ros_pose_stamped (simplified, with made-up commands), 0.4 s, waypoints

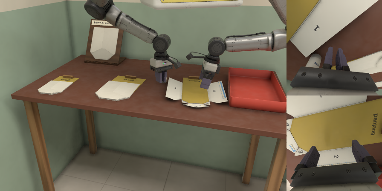R 164 -175 52, 9 19 -98, 92 -40 0, 94. L 243 12 54, 0 0 -100, -29 96 0, 13. Base. Camera -850 379 516, 87 -22 -43, -25 -97 0
right_pose: {position: {x: 0.1641, y: -0.1754, z: 0.0523}, orientation: {x: -0.832, y: -0.545, z: -0.090, w: 0.057}}
right_gripper: {position: 0.0936}
left_pose: {position: {x: 0.2430, y: 0.0116, z: 0.0540}, orientation: {x: 0.144, y: -0.990, z: -0.001, w: 0.000}}
left_gripper: {position: 0.0130}
base: {forward: 0.0000, left: 0.0000, turn_left: 0.000}

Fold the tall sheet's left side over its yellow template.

right_pose: {position: {x: 0.1611, y: -0.1752, z: 0.0130}, orientation: {x: -0.832, y: -0.544, z: -0.086, w: 0.058}}
left_pose: {position: {x: 0.2405, y: 0.0099, z: 0.0154}, orientation: {x: 0.144, y: -0.990, z: 0.003, w: -0.001}}
base: {forward: 0.0001, left: 0.0000, turn_left: 0.000}
